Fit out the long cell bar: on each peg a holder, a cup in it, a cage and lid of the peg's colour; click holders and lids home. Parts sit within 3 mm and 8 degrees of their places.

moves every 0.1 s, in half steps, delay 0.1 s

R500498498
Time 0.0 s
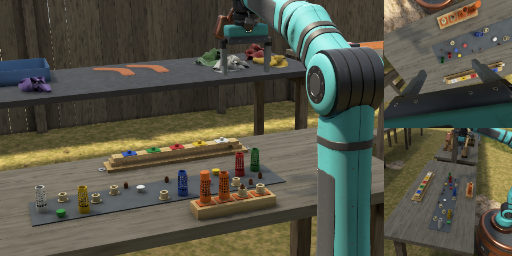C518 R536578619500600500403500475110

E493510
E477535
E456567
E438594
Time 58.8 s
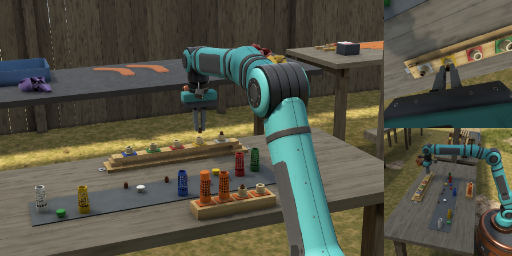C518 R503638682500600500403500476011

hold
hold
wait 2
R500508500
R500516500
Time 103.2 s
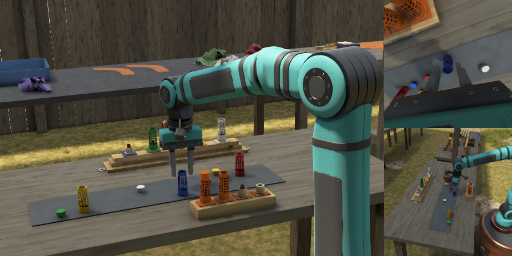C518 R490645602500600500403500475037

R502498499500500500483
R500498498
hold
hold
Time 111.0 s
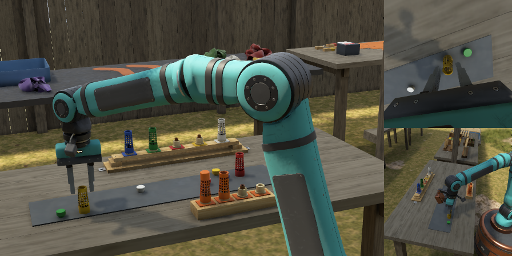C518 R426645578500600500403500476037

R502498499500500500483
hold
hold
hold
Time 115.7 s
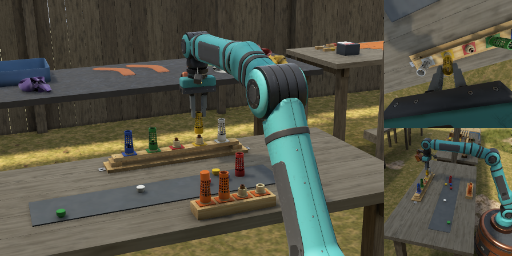C518 R503627683500600500403500476023

R500542498502500500500
R500538498
R500526498
R500512500
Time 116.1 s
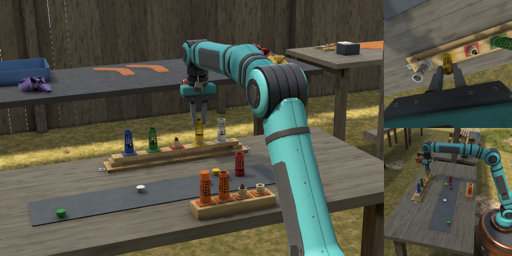C518 R503633683500600500403500476023

hold
R500498498
hold
hold
R500498498500500500514
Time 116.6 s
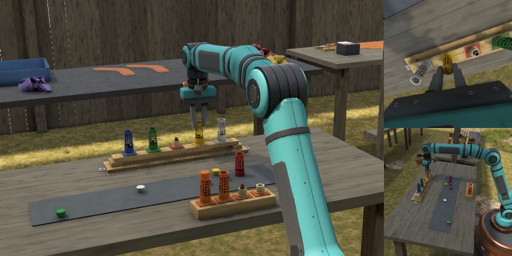C518 R503635683500600500403500476023

hold
hold
hold
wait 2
R507464489
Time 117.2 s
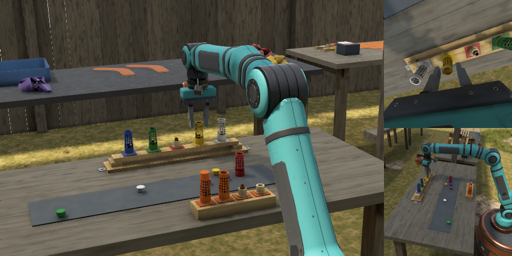C518 R503635683500600500403500476037

R516436475
R537436441
R558458407
R573488380
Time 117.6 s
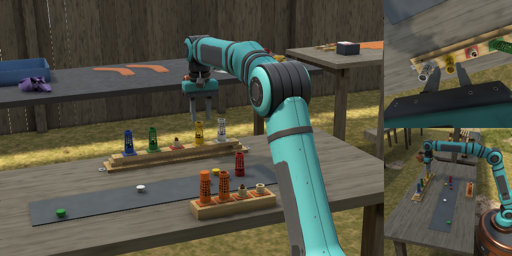C518 R506628679500600500403500476037

R580506367
R583518364
R583522364500498500500
R583524364
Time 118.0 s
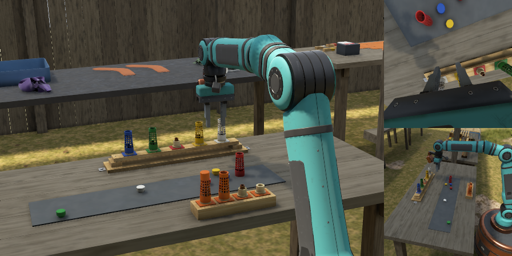C518 R518629660500600500403500476037

R581528368
R571538384
R555544407
R536538441
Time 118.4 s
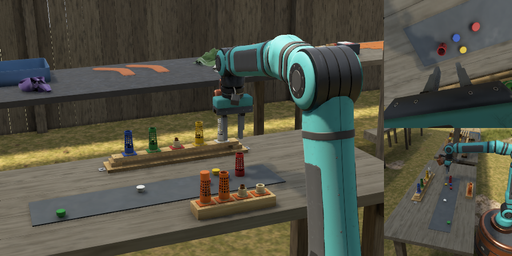C518 R529634640500600501403500475037

hold
hold
hold
hold
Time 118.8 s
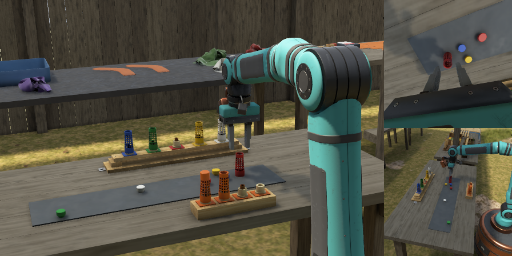C518 R533638635500600500403500475037

hold
R500518498
R501538496
R501546496
R500540498
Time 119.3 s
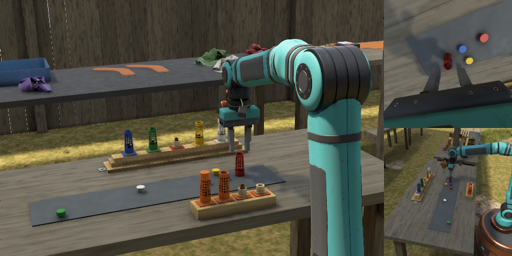C518 R533641635500600500403500475037

R500524498
hold
hold
R500500498500500500483
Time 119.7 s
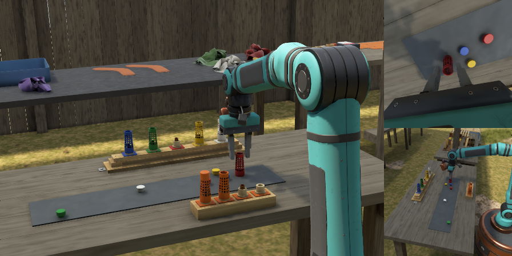C518 R533646635500600500403500475037

hold
hold
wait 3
R482476514
R461456531
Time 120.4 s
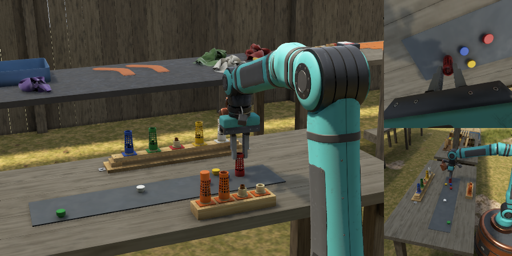C518 R533646635500600500403500475023

R437440554
R421436566
R408440576
R403444580
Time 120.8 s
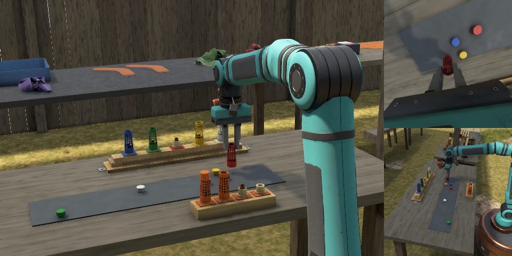C518 R525639641500600500403500475023

R400450584
R398452583
R398456585
R398458585
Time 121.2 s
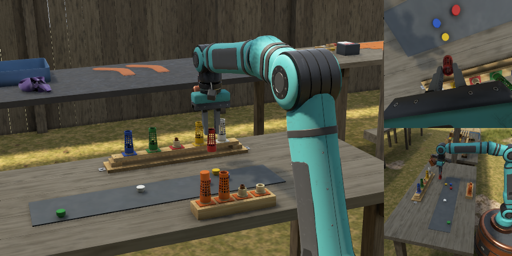C518 R510631654500600500403500475023

R397464587
R398470585
R408486578
R421498566
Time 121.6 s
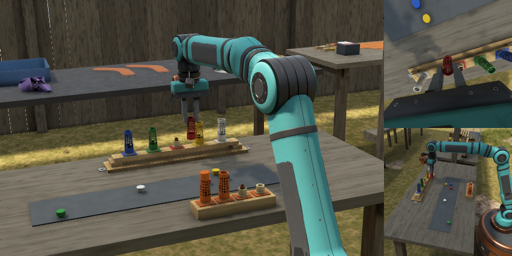C518 R494625667500600500403500475023

R447504544
hold
hold
hold
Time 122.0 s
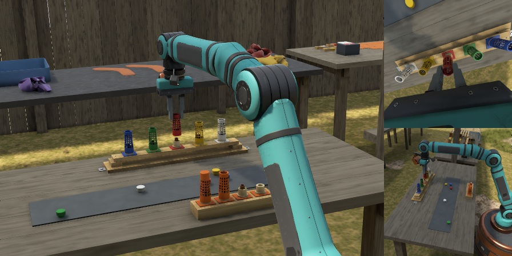C518 R484625676500600500403500475023

hold
hold
hold
R500514500
R500530500
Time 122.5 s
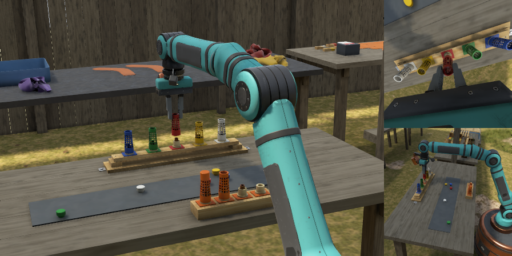C518 R484625676500600500403500475023

R500542500
R502544499
R502542499
R502540499
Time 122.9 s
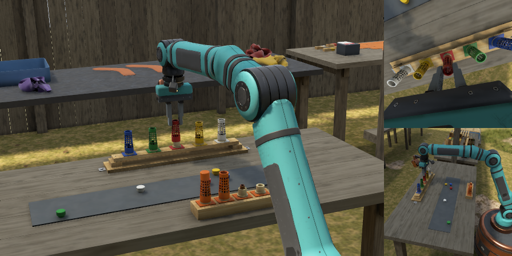C518 R484631677500600500403500475024

R500528498
R500512498
hold
hold
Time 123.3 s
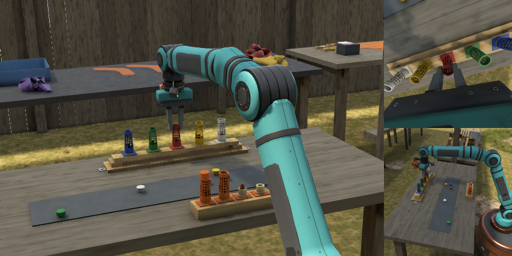C518 R484635677500600500403500475023

hold
R500498498500500500514
hold
hold
R502496499
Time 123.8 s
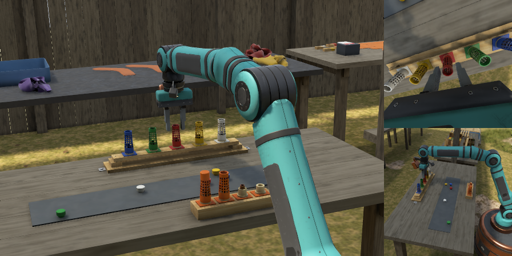C518 R484635676500600500403500475037

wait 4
R502496499
hold
hold
R507468487
R514446470
R529448435
R542472401
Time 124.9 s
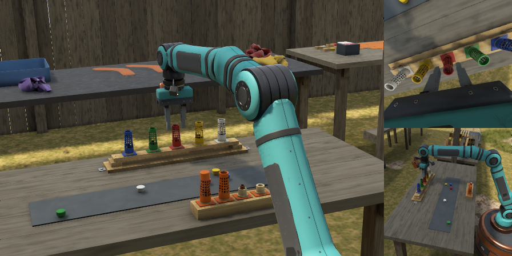C518 R484632675500600500403500475037

R552504379
R554524369
R555538367
R555544367
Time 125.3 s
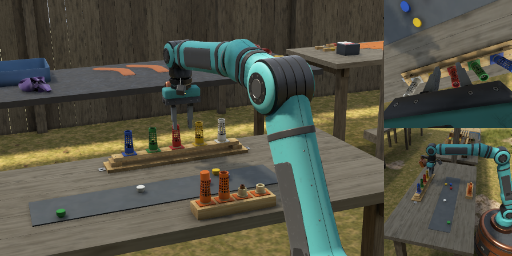C518 R491630660500600500403500475037

R555548367
R555552367
R554554369
R553558375
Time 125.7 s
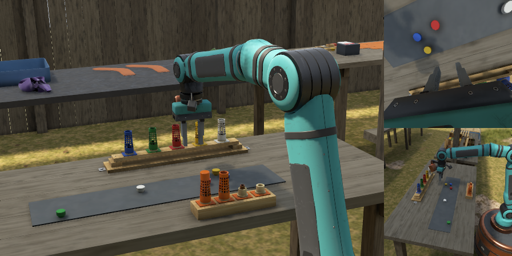C518 R499638640500600500403500475037

R544562392
R536564414
R522548446
R514530470
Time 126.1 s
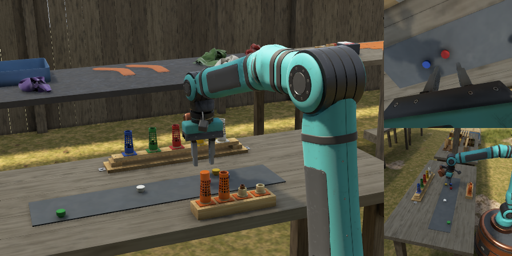C518 R506647623500600500403500475037

R505510487
hold
hold
hold
